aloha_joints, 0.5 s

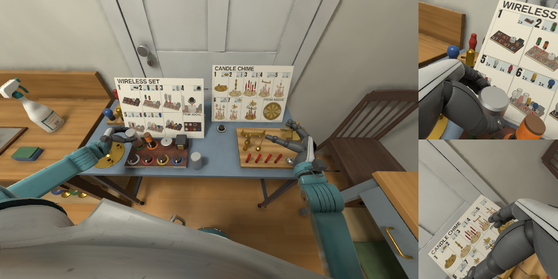R joints -2 15 -16 124 -4 -28 107, 491 -120 261, 61 79 -6, 79 -61 -6, 96, tips 15 -12 123, 21 106 124, 4 106 125. L joints -32 54 11 104 -4 -16 128, 422 484 107, 67 -43 -60, -55 -83 -1, 41, tips 13 -19 124, 21 -73 125, 4 -76 125. Torso joints 359. Base. Camera 122 21 626, 58 17 -80, 28 -96 0
[-0.559, 0.939, 0.192, 1.813, -0.076, -0.282, 2.240, 0.42, 0.013, -0.019, 0.124, 0.021, -0.073, 0.125, 0.004, -0.076, 0.125, -0.043, 0.265, -0.282, 2.171, -0.073, -0.485, 1.866, 1.00, 0.015, -0.012, 0.123, 0.021, 0.106, 0.124, 0.004, 0.106, 0.125, 0.359, 0.000, 0.000, 0.000]

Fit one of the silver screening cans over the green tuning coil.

[-0.529, 0.915, 0.167, 1.781, -0.090, -0.263, 2.227, 0.27, 0.017, -0.045, 0.117, 0.020, -0.058, 0.122, 0.005, -0.065, 0.123, -0.043, 0.266, -0.282, 2.172, -0.073, -0.485, 1.866, 1.00, 0.015, -0.012, 0.123, 0.021, 0.106, 0.124, 0.004, 0.106, 0.125, 0.359, 0.000, 0.000, 0.000]
